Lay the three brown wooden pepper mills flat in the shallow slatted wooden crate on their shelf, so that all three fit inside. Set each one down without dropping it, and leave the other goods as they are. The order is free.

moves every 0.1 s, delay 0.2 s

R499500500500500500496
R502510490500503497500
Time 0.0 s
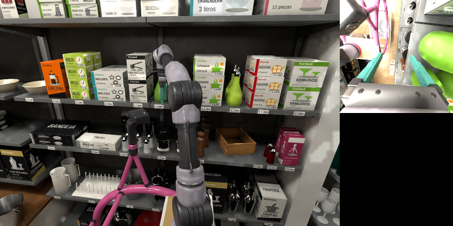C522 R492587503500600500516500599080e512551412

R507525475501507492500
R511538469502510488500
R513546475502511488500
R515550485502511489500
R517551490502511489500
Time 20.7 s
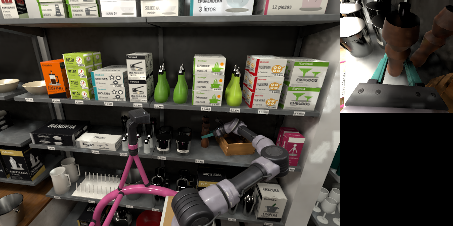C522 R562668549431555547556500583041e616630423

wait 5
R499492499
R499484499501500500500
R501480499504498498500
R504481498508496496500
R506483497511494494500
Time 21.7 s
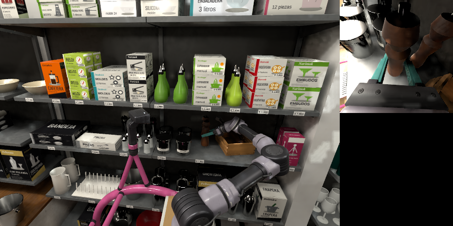C522 R562665549430554547556499583041e616628422

R507484497513493494500
R507485497514492493500e505508493
R508486496515492492500e506510493
R508486496516492492500
R508487496516491492500
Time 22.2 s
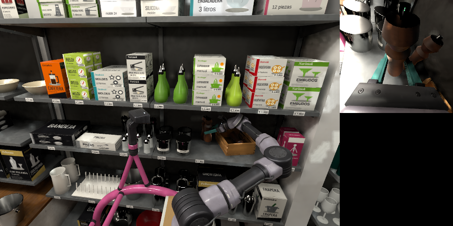C522 R566657548431552550544475586041e617628419

R508488496515491492500
R508489496515491492500
R508490497515491492500
R508490497515491492500
R508490498515491491500e503511499
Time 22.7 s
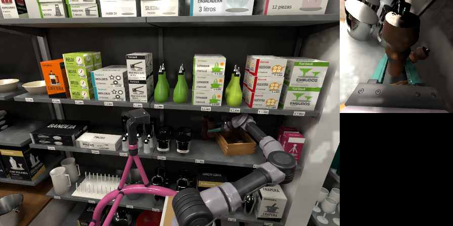C522 R571651546430547553524446580041e620633416

R509492499515491491500
R509493500515491492500
R509494501515491491500
R511496502515491490500
R512498502514491490500
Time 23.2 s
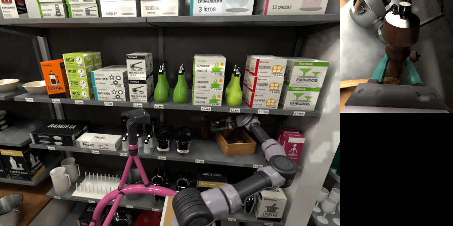C522 R577647545428544554502423564041e621638416

R515499503513491490500
R517501503513491489500
R518504503512491488500e497504508
R519505503512491487500e497503509
R520507503511491486500
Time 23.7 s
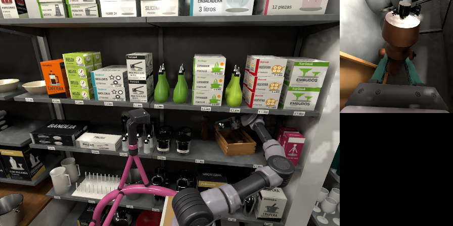C522 R585648547428545553476412542041e620641419

R522508503511492486500
R521508504511492486500
R521509504510491486500
R522509504510491485500
R522509504510492485500
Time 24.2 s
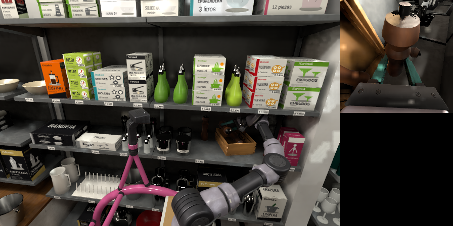C522 R597652549431551552450415518041e618641423

R522509504510492485500
R520508504509492487500
R513505502506495492500
hold
R500499499500500499500
